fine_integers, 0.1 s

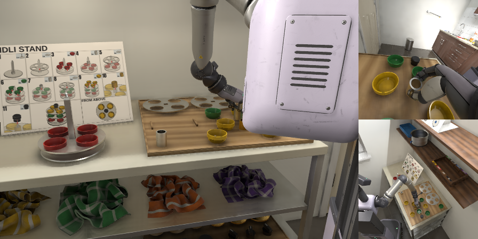R 186 -512 57, -9 -49 -87, -98 18 0, 24, tips 13 23 104, 20 59 105, 5 60 104, -8 34 50. Base. Camera 91 471 384, 28 -89 -35, -95 -30 0
18627,-51182,5664,17343,-20740,4665,2387,1307,2334,10396,1956,5930,10464,547,6031,10437,-822,3394,5043,0,0,0

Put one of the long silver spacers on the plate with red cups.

18615,-51189,8763,17336,-20741,4666,936,1414,3949,9909,1875,5188,10292,523,5165,10181,-823,3393,4933,5,10,2
